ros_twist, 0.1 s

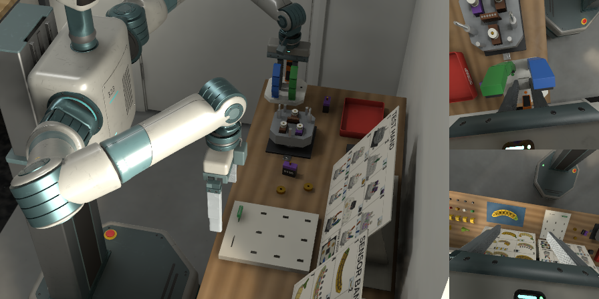R 483 -359 415, 0 0 -100, 0 100 0, 128. L 500 471 84, 0 0 -100, -100 1 0, 29. Base. Camera 702 -1270 1435, -17 71 -68, 98 22 -1

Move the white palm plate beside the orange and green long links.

right_twist: {linear: {x: 0.000, y: 0.000, z: 0.000}, angular: {x: 0.00, y: 0.00, z: 0.00}}
right_gripper: {position: 0.128}
left_twist: {linear: {x: -0.005, y: 0.009, z: -0.124}, angular: {x: 0.00, y: 0.00, z: 0.00}}
left_gripper: {position: 0.000}
cmd_vel: {linear: {x: 0.000, y: 0.000}, angular: {z: 0.00}}
